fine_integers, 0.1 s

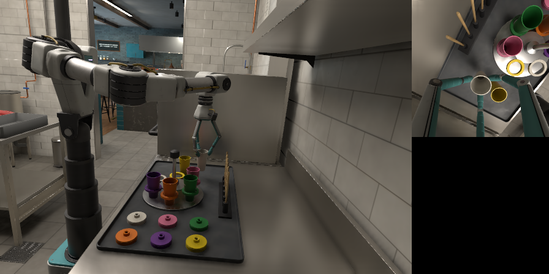R 572 -47 124, 1 0 -100, -100 -2 -1, 43, tips 0 -27 199, 25 15 199, -24 14 199. Base. Camera 640 -1026 462, -6 96 -26, 100 8 6
57161,-4655,12441,-22440,21897,-30,4284,0,-2687,19921,2535,1461,19916,-2370,1362,19934,0,0,0

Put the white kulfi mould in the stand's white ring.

53014,-8066,15728,-22483,21950,71,2785,0,-2165,19796,1906,1093,19773,-1643,888,19734,2,-5,2
